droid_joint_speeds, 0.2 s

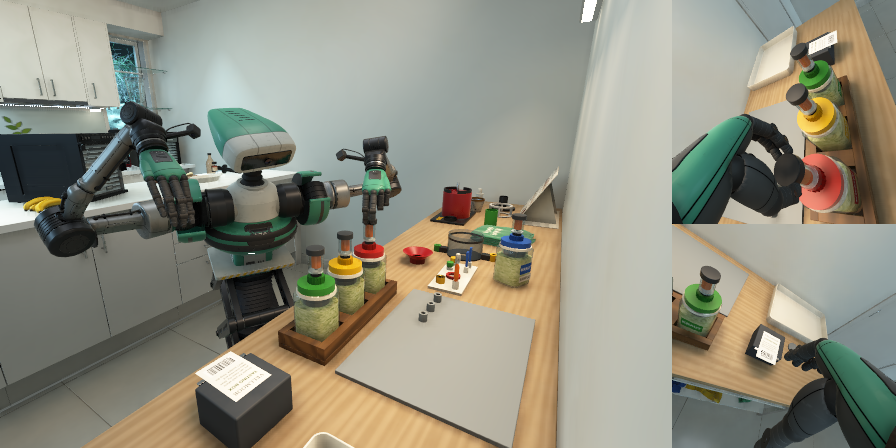R joints 101 63 -32 120 -88 110 -144, 424 -240 319, 1 -1 -100, 96 27 0, 96, tips 15 -12 123, 21 106 124, 4 106 125, -13 107 122, -28 104 102. L joints 145 87 -93 128 107 -80 13, 414 244 245, 2 -1 -100, -84 55 -2, 34, tips 15 -22 124, 24 -71 125, 6 -72 125, -10 -43 56, -22 -41 51. Torso joints 145. Base. Camera 1198 -263 491, -86 44 -27, 46 89 -1

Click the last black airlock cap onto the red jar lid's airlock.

[0.00, 0.00, 0.00, 0.00, 0.00, 0.00, 0.00, 0.00, 0.000, 0.000, 0.000, 0.000, 0.000, 0.000, 0.000, 0.000, 0.000, 0.000, 0.000, 0.000, 0.000, 0.000, 0.000, -0.06, 0.05, -0.02, 0.06, -0.05, 0.06, -0.01, 0.80, 0.000, 0.000, 0.000, 0.000, 0.000, 0.000, 0.000, 0.000, 0.000, 0.000, 0.000, 0.000, 0.000, 0.000, 0.000, 0.000, 0.000, 0.000, 0.00]
